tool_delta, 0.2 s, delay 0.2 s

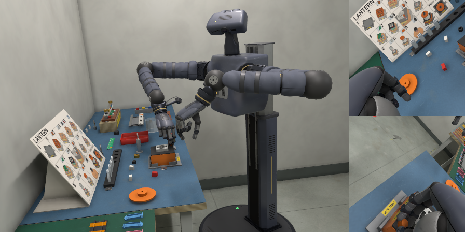R -61 481 1329, -1 100 -1, 34 -1 -94, 4, tips 15 37 124, 24 56 124, 6 55 124, -10 43 56, -22 42 51. L 19 363 1053, -1 100 0, 100 1 0, 15, tips 15 -26 125, 15 -68 125, 6 -43 74, -10 -40 66, -21 -39 60. Base. Camera 555, -2 26 97, 100 9 0

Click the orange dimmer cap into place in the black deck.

R500499496501500500504t500498500i500502500m500503500r500500500l501499500 L499499500500500500499t500500500i500501500m500500500r500500499l500500500 B500500500
